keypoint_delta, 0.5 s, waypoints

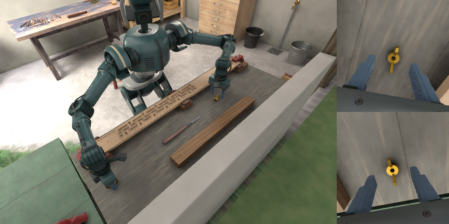R -280 727 307, -1 100 1, 64 2 -77, 56. L 246 726 817, 0 100 2, -77 -1 64, 56. Base. Camera 1576, -4 73 69, 100 6 0

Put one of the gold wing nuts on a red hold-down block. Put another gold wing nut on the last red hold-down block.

R499533500499500500500500501 L499534501501500500500499499 B500500500
